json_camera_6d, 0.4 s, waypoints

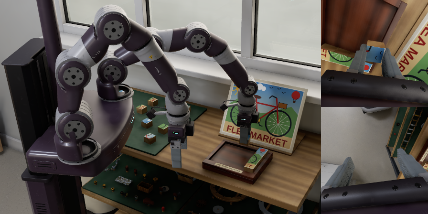R 60 148 1473, 6 88 47, 21 -48 86, 94. L 330 118 1839, 4 88 48, 38 -46 81, 35. Base. Camera 1085, -6 -88 -48
{"right": {"position": [0.060, 0.148, 1.473], "rotation": [-0.977, -0.050, 0.208, 0.207, -0.475, 0.855], "gripper": 0.094}, "left": {"position": [0.330, 0.118, 1.839], "rotation": [-0.925, -0.146, 0.350, 0.377, -0.457, 0.805], "gripper": 0.035}, "base": [0.000, 0.000, 0.000]}

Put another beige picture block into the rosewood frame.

{"right": {"position": [0.060, 0.147, 1.473], "rotation": [-0.977, -0.050, 0.209, 0.207, -0.476, 0.855], "gripper": 0.094}, "left": {"position": [0.353, 0.130, 1.820], "rotation": [-0.832, -0.226, 0.507, 0.553, -0.424, 0.717], "gripper": 0.027}, "base": [0.000, 0.000, 0.000]}
